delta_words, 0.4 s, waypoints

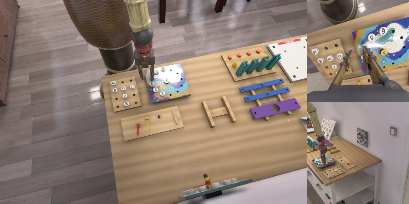R -55 814 562, 1 100 0, 100 -1 1, 35. Base. Camera 884, -2 89 45, 100 3 0

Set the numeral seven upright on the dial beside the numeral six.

R left 109 down 4 near 82 ccw 31 B500500500
